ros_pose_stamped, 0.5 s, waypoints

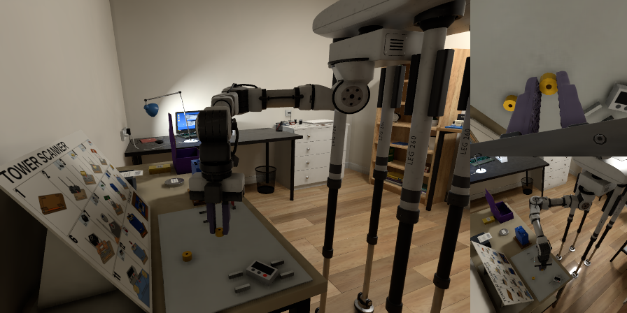R 731 147 879, 1 1 -100, -86 51 0, 18. Base. Camera 862 607 1160, -34 -91 -24, -93 36 -3
pose: {position: {x: 0.7306, y: 0.1472, z: 0.8788}, orientation: {x: -0.497, y: 0.868, z: 0.003, w: 0.006}}
gripper: {position: 0.0183}
base: {forward: 0.0000, left: 0.0000, turn_left: 0.000}

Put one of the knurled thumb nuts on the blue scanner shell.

pose: {position: {x: 0.7184, y: 0.0448, z: 0.9340}, orientation: {x: -0.725, y: 0.688, z: 0.003, w: 0.004}}
gripper: {position: 0.0000}
base: {forward: 0.0000, left: 0.0001, turn_left: 0.000}
